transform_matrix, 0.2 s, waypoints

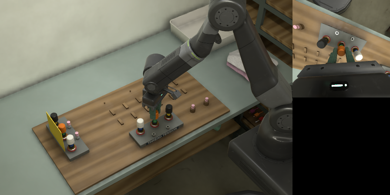R 409 279 883, 0 -1 -100, -44 90 -1, 26. Base. Camera -524 936 2091, 59 -39 -70, -55 -83 0
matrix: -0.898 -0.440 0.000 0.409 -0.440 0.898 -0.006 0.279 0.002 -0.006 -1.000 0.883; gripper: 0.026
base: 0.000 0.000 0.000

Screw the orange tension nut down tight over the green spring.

matrix: -0.898 -0.440 0.001 0.409 -0.440 0.898 -0.005 0.278 0.002 -0.005 -1.000 0.879; gripper: 0.022
